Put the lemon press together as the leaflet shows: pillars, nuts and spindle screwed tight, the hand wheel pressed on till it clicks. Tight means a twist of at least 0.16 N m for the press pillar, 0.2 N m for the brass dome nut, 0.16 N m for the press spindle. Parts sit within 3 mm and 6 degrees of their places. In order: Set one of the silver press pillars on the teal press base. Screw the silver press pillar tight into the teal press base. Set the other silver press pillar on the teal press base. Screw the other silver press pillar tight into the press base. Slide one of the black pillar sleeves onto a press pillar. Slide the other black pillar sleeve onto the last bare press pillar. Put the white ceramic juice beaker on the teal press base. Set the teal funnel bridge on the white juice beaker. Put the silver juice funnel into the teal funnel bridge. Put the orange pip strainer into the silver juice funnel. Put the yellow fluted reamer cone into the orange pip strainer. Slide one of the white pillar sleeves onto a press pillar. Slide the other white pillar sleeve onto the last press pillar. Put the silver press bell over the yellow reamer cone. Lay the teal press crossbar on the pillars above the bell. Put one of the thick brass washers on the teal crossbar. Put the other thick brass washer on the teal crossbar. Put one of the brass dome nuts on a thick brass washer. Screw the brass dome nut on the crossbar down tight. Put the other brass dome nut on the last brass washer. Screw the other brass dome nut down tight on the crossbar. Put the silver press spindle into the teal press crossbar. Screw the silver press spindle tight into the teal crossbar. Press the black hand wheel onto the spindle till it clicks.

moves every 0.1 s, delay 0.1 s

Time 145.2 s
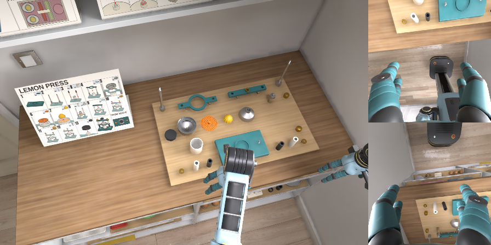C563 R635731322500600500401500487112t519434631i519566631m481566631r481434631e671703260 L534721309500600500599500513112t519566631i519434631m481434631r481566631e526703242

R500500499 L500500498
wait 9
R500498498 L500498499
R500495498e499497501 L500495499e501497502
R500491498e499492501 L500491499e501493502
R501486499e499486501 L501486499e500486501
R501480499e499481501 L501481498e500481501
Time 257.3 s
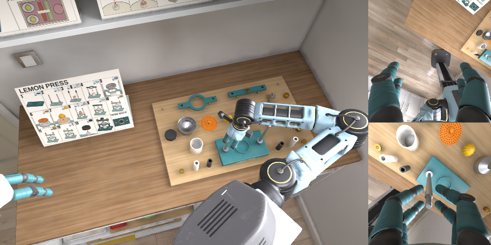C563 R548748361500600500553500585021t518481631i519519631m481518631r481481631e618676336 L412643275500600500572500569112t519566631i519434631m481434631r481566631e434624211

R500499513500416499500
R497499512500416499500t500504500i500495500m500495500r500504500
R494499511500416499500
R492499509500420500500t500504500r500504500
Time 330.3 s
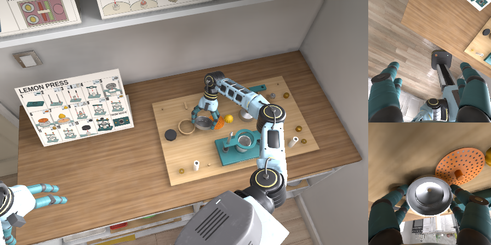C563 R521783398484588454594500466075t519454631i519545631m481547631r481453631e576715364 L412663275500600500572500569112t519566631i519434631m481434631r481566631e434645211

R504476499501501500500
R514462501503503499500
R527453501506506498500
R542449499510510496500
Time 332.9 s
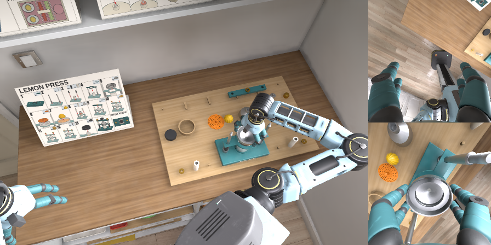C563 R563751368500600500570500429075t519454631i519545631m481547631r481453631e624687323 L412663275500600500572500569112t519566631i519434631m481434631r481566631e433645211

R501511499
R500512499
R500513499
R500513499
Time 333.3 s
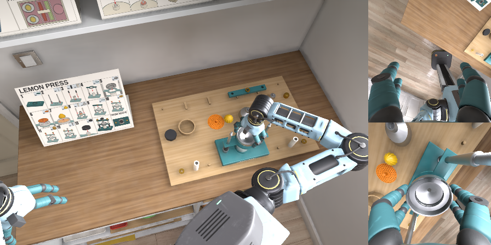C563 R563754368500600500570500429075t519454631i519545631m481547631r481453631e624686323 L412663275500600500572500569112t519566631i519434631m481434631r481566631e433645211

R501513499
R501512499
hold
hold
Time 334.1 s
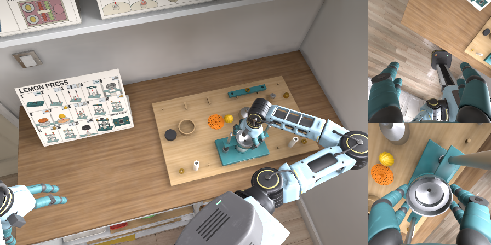C563 R563760368500600500570500429075t519454631i519545631m481547631r481453631e623686325 L412663275500600500572500569112t519566631i519434631m481434631r481566631e433645211

Rt499509500i501486500m501485500r501516500
R500500499500499500500t500503500i500495500m500495500r500505500
Rt500499500i500501500m500501500r500499500
R500499498t500497500i500503500m500503500r500497500
R500493498t500495500i500505500m500505500r500495500e501503498
R500486499501501500500t499502500i500497500m500497500r500503500e502503496
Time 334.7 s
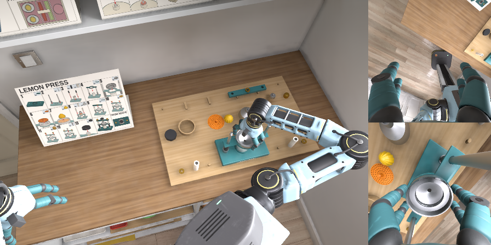C563 R563760368500600500571500429080t519451631i519548631m481549631r481451631e623686325 L412663275500600500572500569112t519566631i519434631m481434631r481566631e433645211

R499482500t499509500i500487500m500487500r500513500
R498481502t500515500i500478499m500478500r500522500
R492483507499500501500t500514500i500479499m500478499r500521499
R486484513t500514498i500482497m500481497r500519497
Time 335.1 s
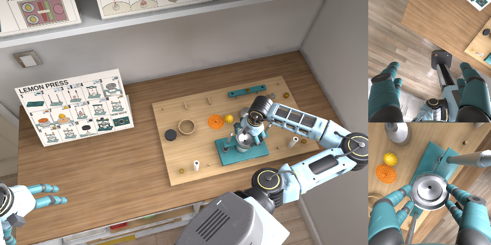C563 R563755369500600500570500429058t519461631i519535631m481536632r481464632e624687324 L412663275500600500572500569112t519566631i519434631m481434631r481566631e434645211

R479486521497500503500t500516497i500481495m500481495r500519495
R473487528496500504500t500508500i500496500m500496500r500504500
R468489533494500506500i500499502m500498502r500502502
R465493536494500507500t500502502
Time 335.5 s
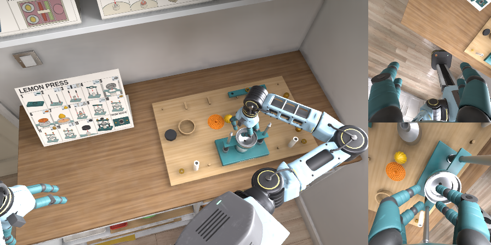C563 R556751376497600497570500429027t519476630i519520629m481520629r481480629e621689331 L412663275500600500572500569112t519566631i519434631m481434631r481566631e434645211

R464499538493500508500t500500501i500501501m500501501r500499501
R464505538494500508500t500507499i500491498m500491498r500509498
R465514536493500508500t500501500i500499500m500499500r500501500
R467522534494500508500t500506498i500493498m500493498r500507498
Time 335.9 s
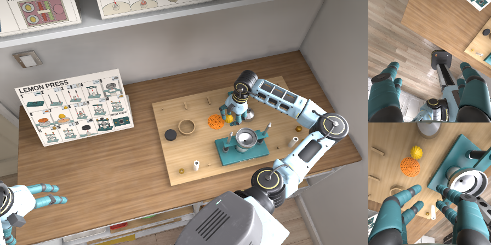C563 R545750387489599489570499429023t519479631i519518630m481518630r481482630e612695344 L412663275500600500572500569112t519566631i519434631m481434631r481566631e434645211

R472531530494501508500t500499500i500504501m500504501r500496501
R477538525494501508500
R483544519494501507500t500498501r500496501
R488547514495500507500
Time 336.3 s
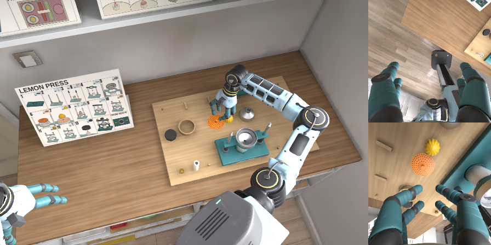C563 R536759396481596480570499429024t519479631i519520631m481520631r481480631e603700354 L412663275500600500572500569112t519566631i519434631m481434631r481566631e434645211

R493546508497500505500
R497541504498500504500
R499534501
R501526500
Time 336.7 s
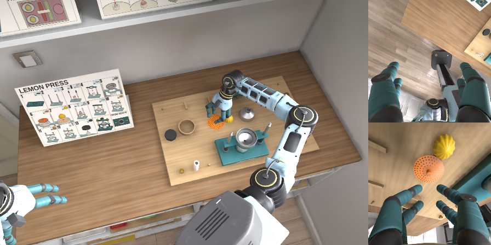C563 R533773399476594475570499429026t519479631i519521631m481521631r481479631e597705357 L412663275500600500572500569112t519566631i519434631m481434631r481566631e434645211

R501516499
hold
hold
hold
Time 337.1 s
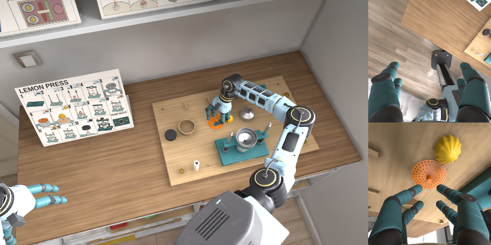C563 R533778400476594475570500429026t519479631i519521631m481521631r481479631e596707358 L412663275500600500572500569112t519566631i519434631m481434631r481566631e434645211

hold
hold
R499499499 B500499500
R497499498 B499498500
R495499498 B498497500
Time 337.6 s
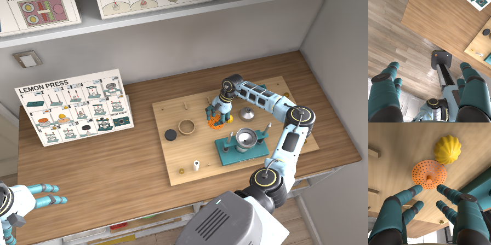C563 R533779400476594476570500429026t519479631i519521631m481521631r481479631e596707358 L412663275500600500572500569112t519566631i519434631m481434631r481566631e434645211

R494500497 B497495500
R492499497 B496494500
R491500496 B496493500
R488499496 B495491500
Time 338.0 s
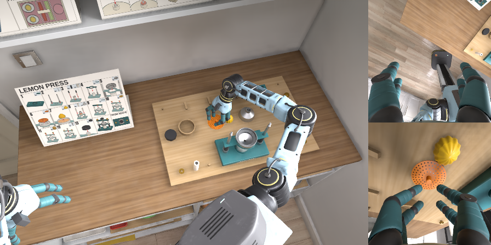C563 R534779400476594476570500429026t519479631i519521631m481521631r481479631e598707359 L415663276500600500572500569112t519566631i519434631m481434631r481566631e436645212

R486499496 B494490500
R485499496 B494489500
R484499495 B493488500
R482499494 B493487500
